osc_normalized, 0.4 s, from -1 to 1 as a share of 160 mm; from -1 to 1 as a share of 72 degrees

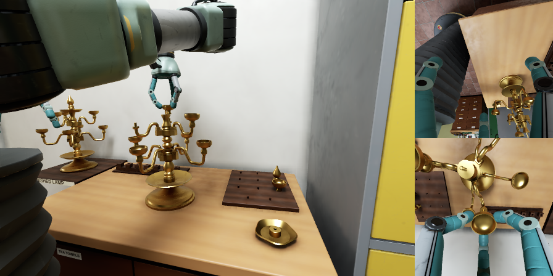R 546 -279 1194, -4 -1 -100, 70 71 -3, 38, tips 0 -28 146, 23 13 146, -23 13 146. L 429 74 1153, -14 -28 -95, 99 4 -15, 142, tips 0 82 147, 71 -41 147, -71 -41 147. Base. Camera -133 -395 1198, 98 -2 -18, -3 -100 -2

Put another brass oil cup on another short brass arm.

[-0.004, -0.005, -0.054, 0.000, 0.000, 0.000, 0.69, 0.000, 0.000, 0.000, 0.000, 0.000, 0.000, 0.000, 0.000, 0.000, 0.000, 0.000, 0.000, 0.000, 0.000, 0.000, -1.00, 0.000, 0.000, 0.000, 0.000, 0.000, 0.000, 0.000, 0.000, 0.000, 0.000, 0.000, 0.000]
